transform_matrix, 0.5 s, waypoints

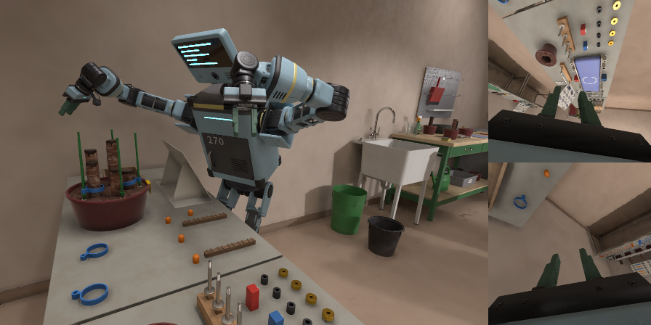R 538 -520 1187, 32 -57 -76, 87 49 0, 38. L 558 372 1206, 52 37 -77, -57 82 0, 34. Base. Camera 1142 713 1301, -84 -49 -25, -51 86 4
right matrix: -0.367 0.874 0.320 0.538 0.662 0.487 -0.570 -0.520 -0.654 0.003 -0.757 1.187; gripper: 0.038
left matrix: -0.633 -0.570 0.523 0.558 -0.437 0.822 0.366 0.372 -0.639 0.003 -0.769 1.206; gripper: 0.034
base: 0.000 0.000 0.000

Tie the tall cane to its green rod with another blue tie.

right matrix: 0.001 1.000 0.005 0.488 0.733 0.003 -0.680 -0.613 -0.680 0.004 -0.733 1.064
left matrix: -0.634 -0.570 0.523 0.558 -0.437 0.821 0.367 0.372 -0.639 0.004 -0.770 1.206
